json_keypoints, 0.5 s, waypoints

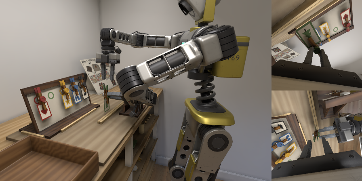R 466 -54 230, 2 5 -100, -97 25 -1, 34. L 449 -37 140, 96 -26 -4, 22 70 68, 23. Base. Camera 277 785 406, 5 -96 -27, -100 -6 2
{"right": {"points": [463.0, -59.4, 349.6, 491.7, -60.2, 230.0, 439.4, -46.9, 229.5]}, "left": {"points": [333.5, -5.2, 145.5, 453.9, -21.5, 155.0, 444.5, -51.5, 125.7]}, "base": [0.0, 0.0, 0.000]}

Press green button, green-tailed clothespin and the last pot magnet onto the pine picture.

{"right": {"points": [446.3, -218.4, 376.7, 491.9, -179.5, 269.4, 439.0, -171.1, 263.4]}, "left": {"points": [436.7, 49.8, 184.9, 554.1, 25.4, 174.2, 548.3, 11.9, 160.6]}, "base": [0.0, -0.1, 0.000]}
